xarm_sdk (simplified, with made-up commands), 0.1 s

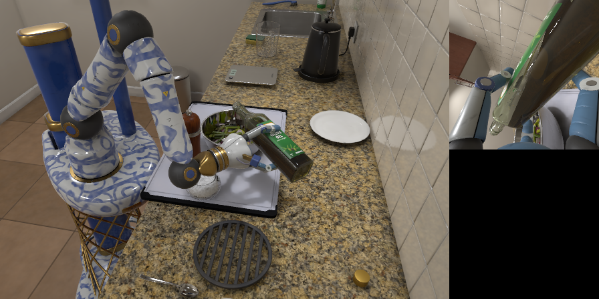R 426 385 157, 2 100 -1, -16 0 -99, 92, tips 0 -27 152, 51 44 145, -54 43 145. Camera 944 -97 665, -66 43 -62, 55 83 -1
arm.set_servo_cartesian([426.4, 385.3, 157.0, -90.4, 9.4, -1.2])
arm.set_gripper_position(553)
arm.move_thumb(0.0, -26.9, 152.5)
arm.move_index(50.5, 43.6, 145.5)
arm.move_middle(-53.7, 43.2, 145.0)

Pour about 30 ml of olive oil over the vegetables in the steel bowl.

arm.set_servo_cartesian([426.8, 384.1, 163.7, -90.2, 7.0, -1.2])
arm.set_gripper_position(462)
arm.move_thumb(0.0, 7.7, 137.1)
arm.move_index(42.9, 21.6, 147.4)
arm.move_middle(-43.5, 21.6, 147.2)
